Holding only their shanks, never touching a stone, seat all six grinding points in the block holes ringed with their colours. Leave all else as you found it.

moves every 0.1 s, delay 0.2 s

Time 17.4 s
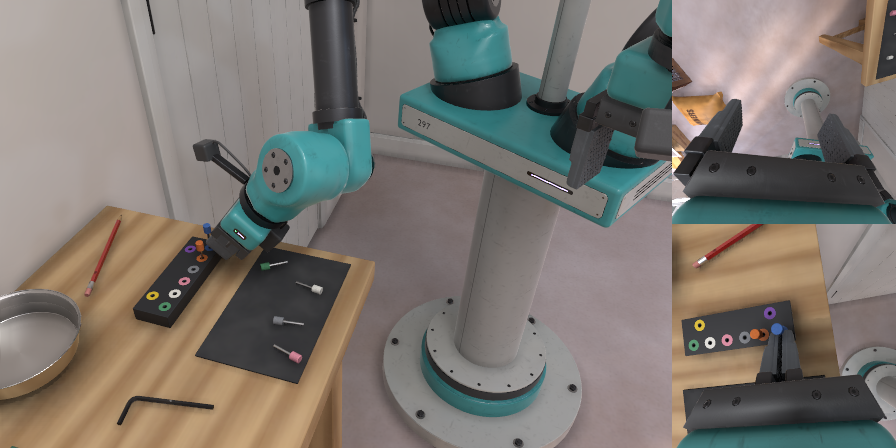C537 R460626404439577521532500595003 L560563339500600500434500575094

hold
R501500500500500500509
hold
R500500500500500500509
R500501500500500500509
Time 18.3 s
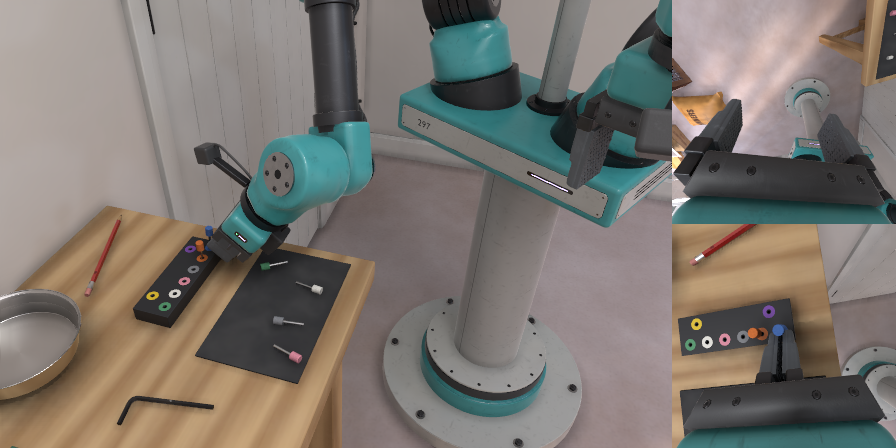C537 R460626404439577521532500595003 L560563339500600500434500575094

R502505499
R503506499
R504506499500500500509
R504504499500500500497
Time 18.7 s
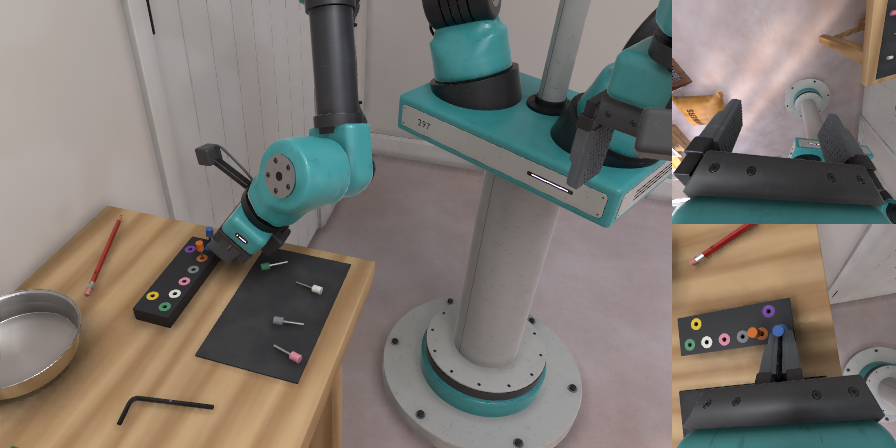C537 R460627404439576521532500595002 L560563339500600500434500575094

hold
hold
hold
hold
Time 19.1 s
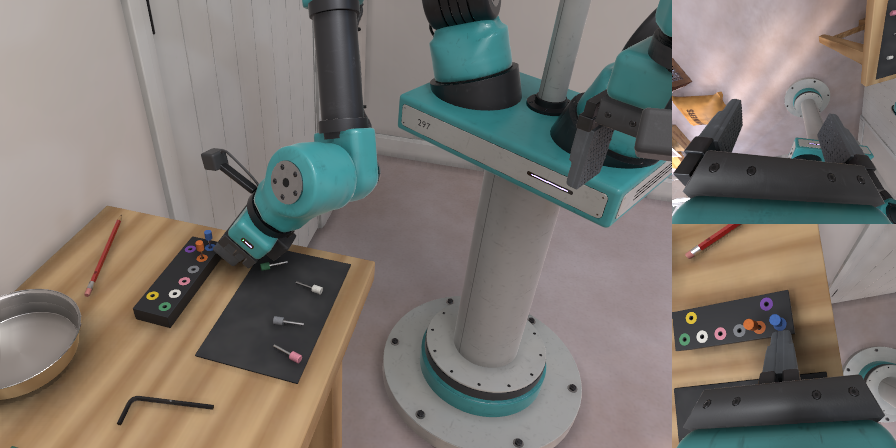C537 R462628403439576521532500595000 L560563339500600500434500575094

hold
R500500500
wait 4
R503497498500500499524
R508493495499500497500
R518487487497500488500
R525484481495500478500
R526484477493500472500
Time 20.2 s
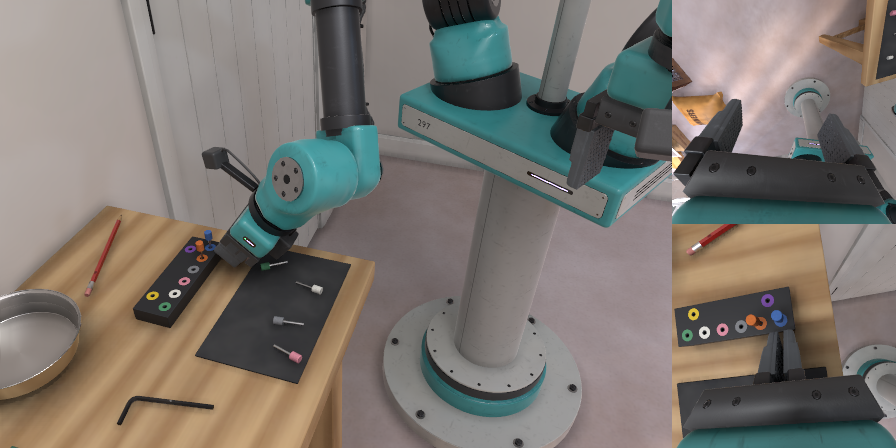C537 R466625401445581519532499595019 L560563339500600500434500575094

R523487477493500470500
R521490477492499470500
R519491477492499469500
R517493477492499468500
